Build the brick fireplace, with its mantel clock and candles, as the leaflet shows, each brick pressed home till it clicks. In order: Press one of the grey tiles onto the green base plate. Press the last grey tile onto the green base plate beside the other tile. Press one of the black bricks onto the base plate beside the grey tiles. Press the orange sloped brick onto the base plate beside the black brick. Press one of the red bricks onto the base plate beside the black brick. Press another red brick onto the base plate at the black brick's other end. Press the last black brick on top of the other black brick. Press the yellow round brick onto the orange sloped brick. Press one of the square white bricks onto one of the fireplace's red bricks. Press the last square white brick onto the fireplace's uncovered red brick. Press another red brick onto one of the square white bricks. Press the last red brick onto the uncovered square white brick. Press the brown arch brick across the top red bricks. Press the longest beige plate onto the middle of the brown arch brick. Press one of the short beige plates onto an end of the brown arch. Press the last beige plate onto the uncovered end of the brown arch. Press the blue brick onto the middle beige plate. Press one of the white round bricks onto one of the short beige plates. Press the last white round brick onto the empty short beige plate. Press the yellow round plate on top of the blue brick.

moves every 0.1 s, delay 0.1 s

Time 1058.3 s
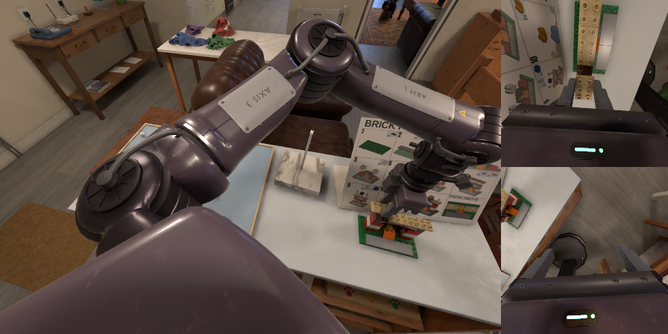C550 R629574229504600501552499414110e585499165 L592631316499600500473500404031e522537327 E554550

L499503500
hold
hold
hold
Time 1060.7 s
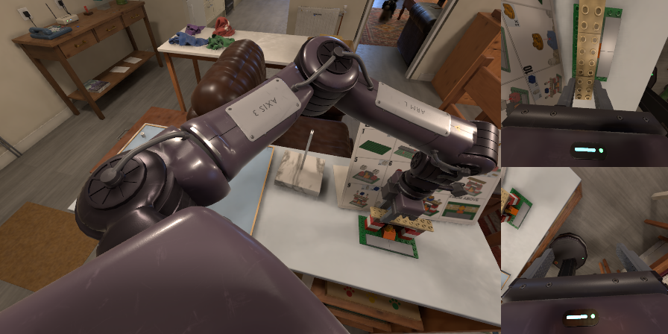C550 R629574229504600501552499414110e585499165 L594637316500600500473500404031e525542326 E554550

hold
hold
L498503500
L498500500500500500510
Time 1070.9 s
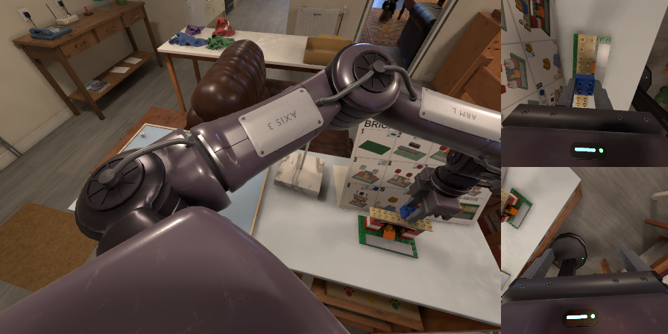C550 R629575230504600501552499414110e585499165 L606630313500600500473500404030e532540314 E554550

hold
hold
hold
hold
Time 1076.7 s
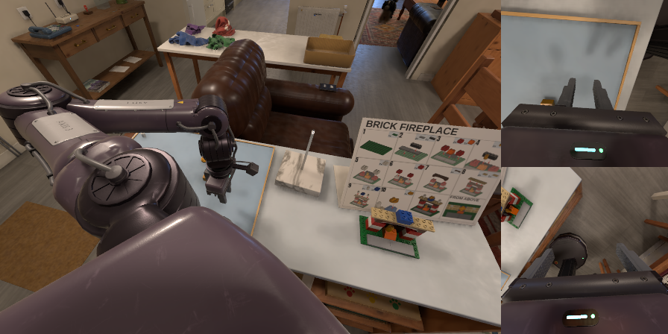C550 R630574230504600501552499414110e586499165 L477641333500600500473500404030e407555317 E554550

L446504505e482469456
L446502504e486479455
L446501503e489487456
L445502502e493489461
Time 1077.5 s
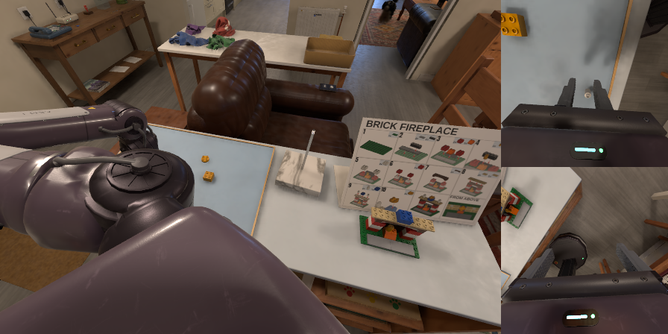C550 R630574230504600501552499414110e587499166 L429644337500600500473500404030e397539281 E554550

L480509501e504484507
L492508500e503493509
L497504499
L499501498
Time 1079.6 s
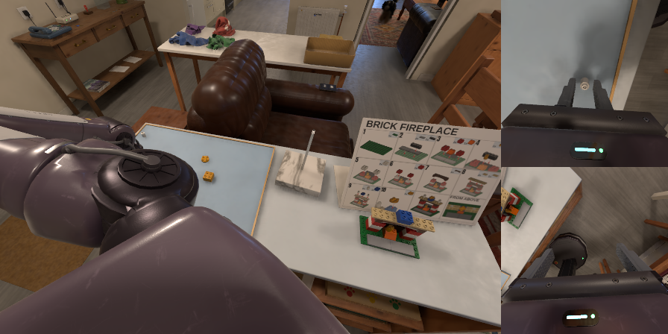C550 R630574230504600501552499414110e587499166 L420655336500600500473500404030e399532288 E554550

hold
L500499498500500500470
hold
hold
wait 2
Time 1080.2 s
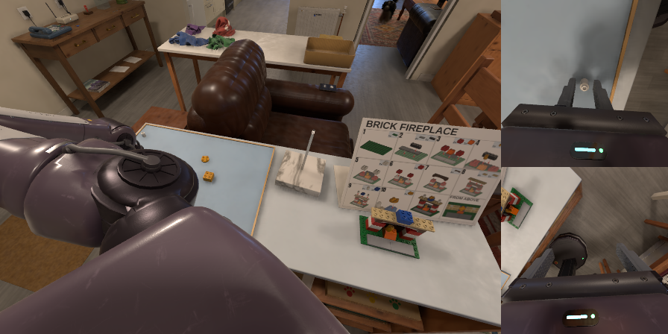C550 R630574230504600501552499414110e587499166 L420656336500600500473500404030e399532289 E554550

hold
hold
hold
L505488499
L514476499e506480500
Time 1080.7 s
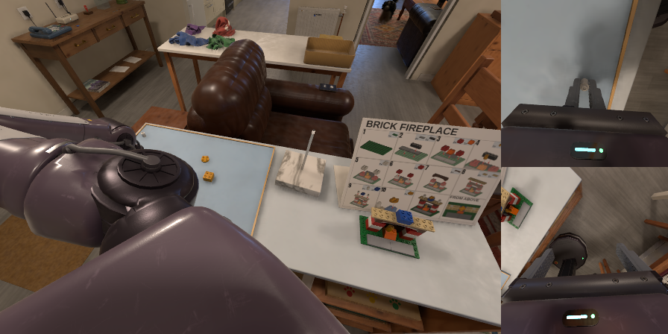C550 R630574230504600501552499414110e587499166 L420656336500600500473500404014e399532289 E554550

L529475497e507482505
L544481496
L551488497
L552492497
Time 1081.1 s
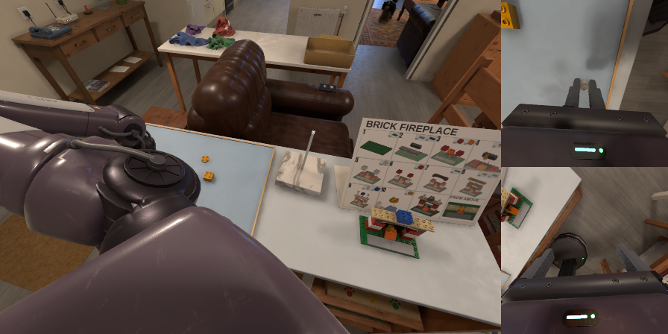C550 R630574230504600501552499414110e587499166 L432646336500600500473500404014e401527290 E554550

L552494496
L553495496e506519535
L553495495
L553494495
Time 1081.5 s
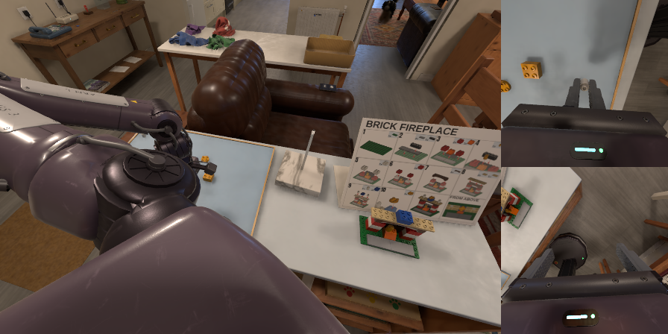C550 R630574230504600501552499414110e586499166 L455644335500600500473500404014e403532303 E554550

L553493493
L553493491
L552493491
L551493490
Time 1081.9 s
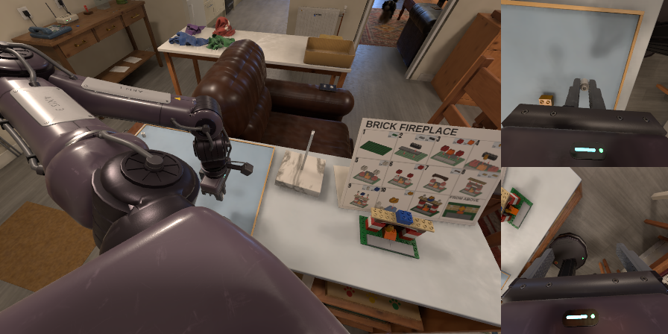C550 R630574230504600501552499414110e586499166 L479641332500600500473500404014e412542322 E554550

L547493490
L543493490
Re501501502 L538494491e542515525
L530495493e538504521
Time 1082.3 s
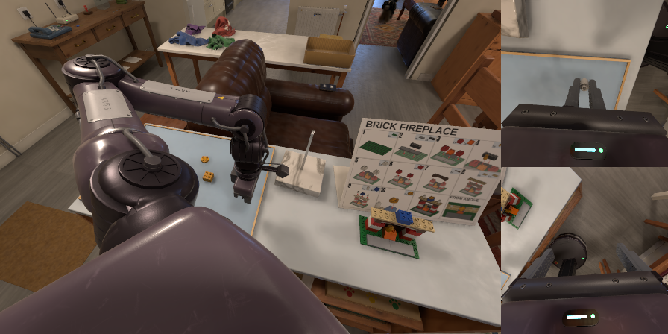C551 R629574230504600501552499414110e586499165 L500638329500600500473500404014e429554339 E554550

L527494496e534496517
L524495496
L527495495
Re501500503 L538493494e546491513
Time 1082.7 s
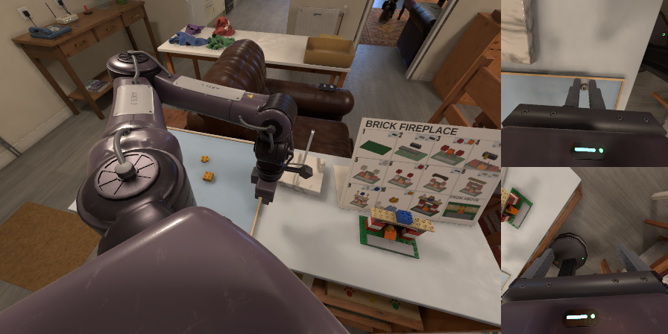C550 R629574230504600501552499414110e586499165 L512636327500600500473500404014e444554346 E554550

L548491493e558482510
L553490493e561476506
L553491492e559471499
L552491492e558468492
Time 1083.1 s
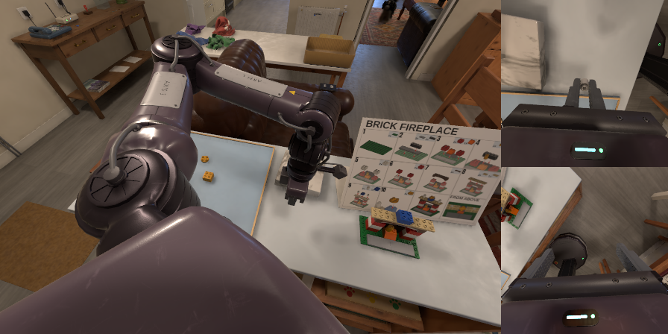C551 R629574230504600501552499414110e586499165 L532633324500600500473500404014e466547350 E554550

L551491493e555472487
L551491494e553480483
L551492494e551484479
L551492494e548490477
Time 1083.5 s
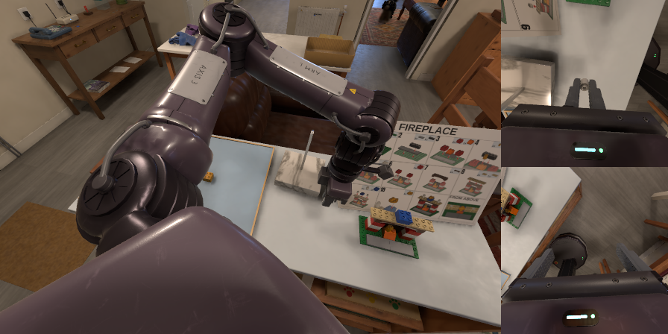C550 R629574229504600501552499414110e585499165 L555629322500600500473500404014e490535346 E554550

L552492494e546497476
L551494493e545503474
L548495493e542503471
L539500495
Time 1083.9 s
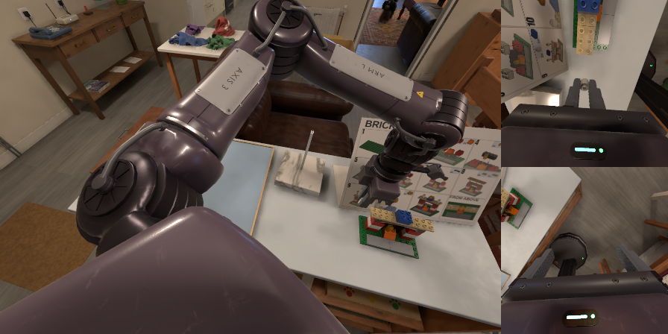C550 R629574229504600501552499414110e585499165 L579626320500600500473500404014e510532335 E554550

L529503497
L515506498
L505507499
hold
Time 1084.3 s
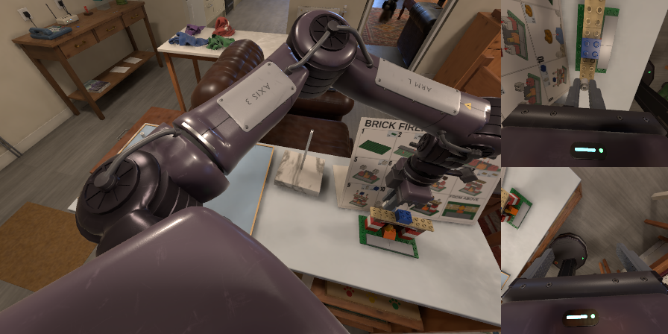C550 R629574229504600501552499414110e585499165 L592628318500600500473500404014e521534327 E554550

L498500501
hold
hold
hold
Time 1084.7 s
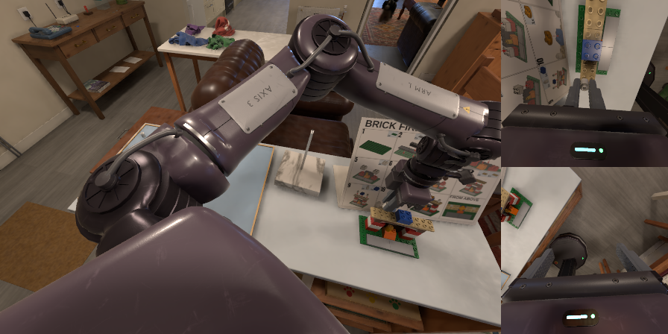C550 R629574229504600501552499414110e585499165 L593629318500600500473500404014e522535326 E554550

hold
L497500501
hold
L497499501
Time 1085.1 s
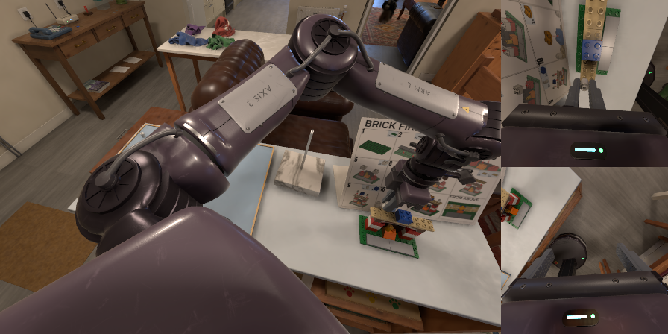C550 R629574229504600501552499414110e585499165 L593629318500600500473500404014e522535327 E554550

hold
hold
L498500500
L499505500
L499511500
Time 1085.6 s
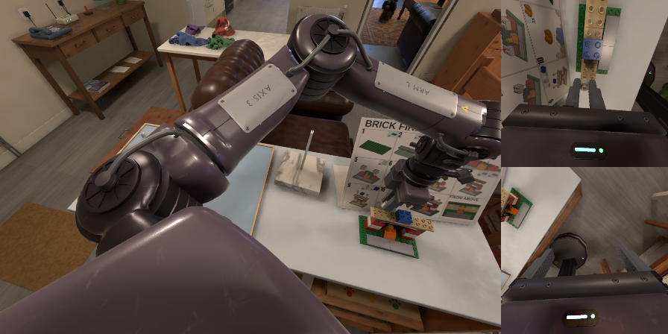C550 R629574229504600501552499414110e585499165 L592629318500600500473500404014e521535327 E554550

L498511500
L498507500
L498504500
L498503500
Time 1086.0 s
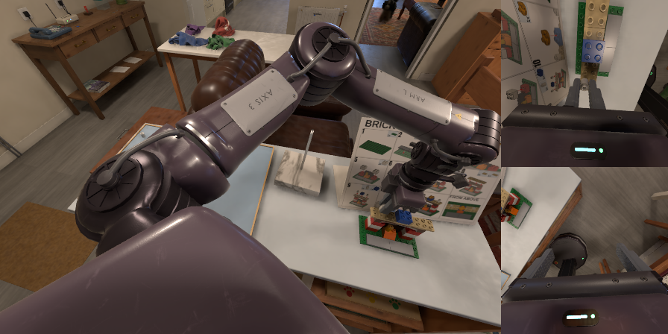C550 R629574229504600501552499414110e585499165 L593633318500600500473500404014e522538327 E554550

L498502500
L498503500
L498504500
L498506500
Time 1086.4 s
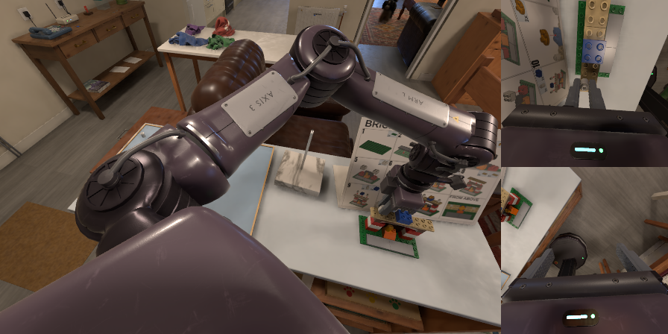C550 R629574229504600501552499414110e585499165 L593634318500600500473500404014e523539327 E554550

hold
hold
L498502500
L498500500500500500510
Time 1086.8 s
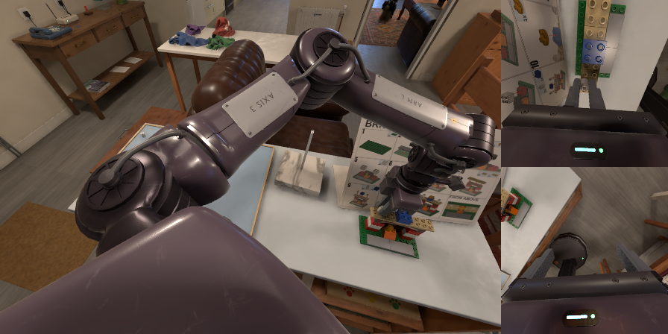C550 R629574230504600501552499414110e585499165 L593635319500600500473500404014e523539327 E554550

L498500500500500500508
hold
hold
hold
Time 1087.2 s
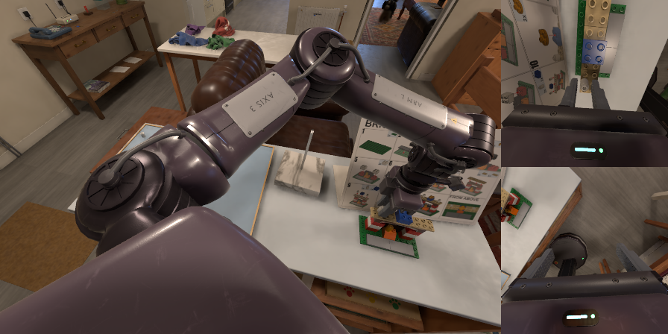C550 R629574229504600501552499414110e585499165 L593635318500600500473500404024e523539327 E554550

hold
hold
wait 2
L489492504500500500508
L477485509
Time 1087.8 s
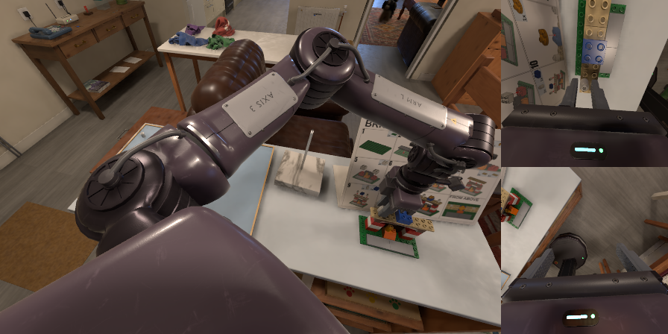C550 R629574229504600501552499414110e585499165 L592635318500600500473500404022e522539327 E554550

L462488515
L451496519e462492527
L447501520e458494526
L448502520e457498523
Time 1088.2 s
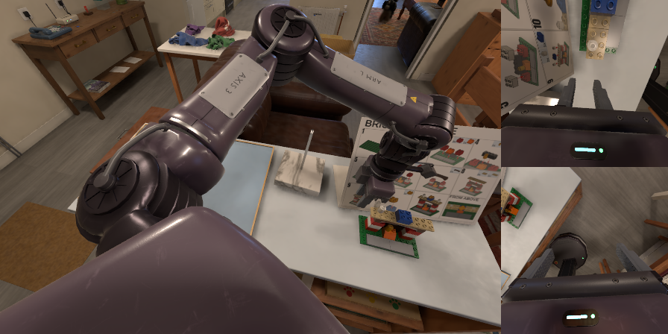C550 R629574229504600501552499414110e585499165 L575631325500600500473500404030e509535337 E554550

L448503520e456501520
L449504520e456502516
L448504520e453502513
L448504520
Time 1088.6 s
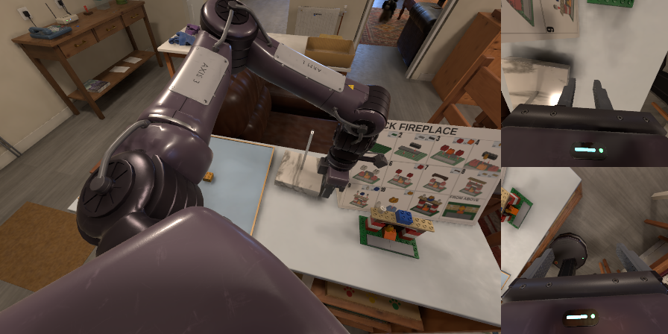C551 R629574229504600501552499414110e585499165 L552633334500600500473500404030e488534346 E554550

L449504521
L449506522
L450507524
L451507524
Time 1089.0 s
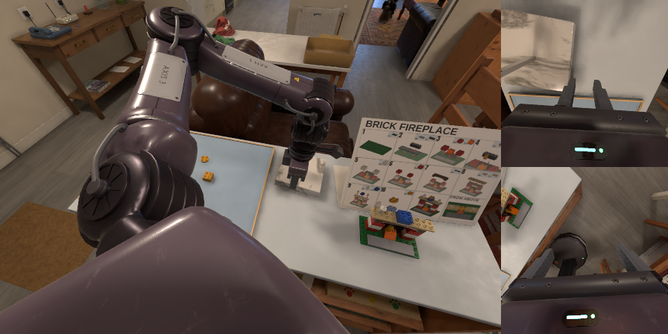C551 R629574229504600501552499414110e586499165 L530636343500600500473500404030e464538349 E554550

L452508525
L452509526
L453508526
L453507526
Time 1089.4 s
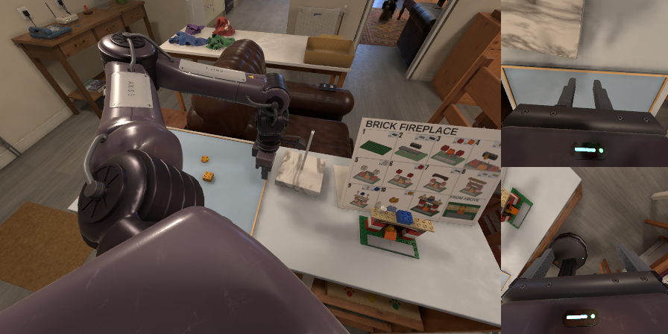C551 R629574230504600501552499414110e586499165 L509639355501600500473500404030e442546345 E554550

L452505527
L452503526
Re501500503 L452502526e476509482
L453501527e481503485
